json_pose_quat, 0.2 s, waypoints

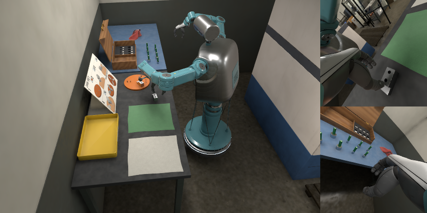R 500 -327 169, 1 0 -100, 100 1 1, 52, tips 15 13 124, 21 80 125, 4 80 125. L 344 379 58, 0 0 -100, 98 21 0, 52, tips 15 -13 125, 21 -80 125, 4 -80 125. Base. Camera -285 1509 1089, 35 -65 -67, -88 -47 -1
{"right": {"position": [0.500, -0.327, 0.169], "rotation": [0.003, 0.704, 0.710, 0.003], "gripper": 0.052, "thumb": [0.015, 0.013, 0.124], "index": [0.021, 0.080, 0.125], "middle": [0.004, 0.080, 0.125]}, "left": {"position": [0.344, 0.379, 0.058], "rotation": [0.001, -0.628, -0.778, 0.002], "gripper": 0.052, "thumb": [0.015, -0.013, 0.125], "index": [0.021, -0.080, 0.125], "middle": [0.004, -0.080, 0.125]}, "base": [0.000, 0.000, 0.000]}

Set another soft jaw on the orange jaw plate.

{"left": {"position": [0.352, 0.388, 0.058], "rotation": [0.000, -0.528, -0.849, 0.002]}}
